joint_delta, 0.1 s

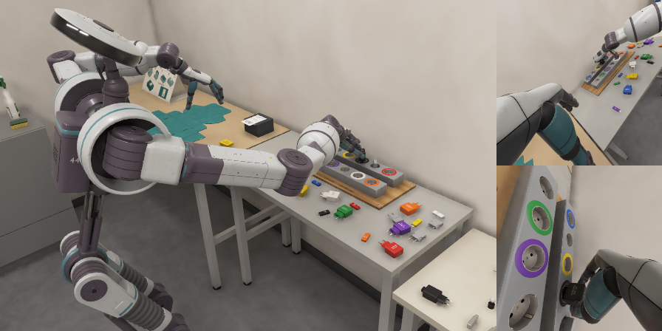R joints 87 16 -75 57 25 -41 -8, 1026 -47 95, 56 -44 -70, 61 79 -1, 22, tips 21 30 153, 22 88 155, 9 56 78. L joints 67 95 -42 131 79 -58 28, 534 397 325, 0 1 -100, -97 26 0, 119, tips 22 14 152, 30 -130 154, 6 -130 154. Torso joints 497. Base. Camera -148 -1252 1008, 40 77 -50, 86 -51 -9

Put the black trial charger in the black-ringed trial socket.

R500500500498504501497487t500499500i500501500m500500500 L500499500500500499500500
